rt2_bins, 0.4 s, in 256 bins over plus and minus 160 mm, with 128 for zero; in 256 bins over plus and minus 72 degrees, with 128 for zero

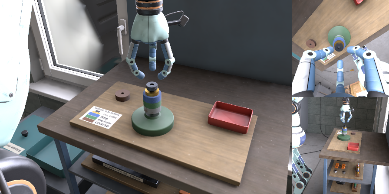R 450 34 188, 0 -2 -100, -93 -37 1, 40, tips 0 -28 146, 25 14 147, -25 14 147. Base. Camera -65 -233 494, 73 40 -55, 47 -88 -3

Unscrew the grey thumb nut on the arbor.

0 129 130 127 129 127 121 182 128 128 128 128 128 128 128 128 128 128 128 128
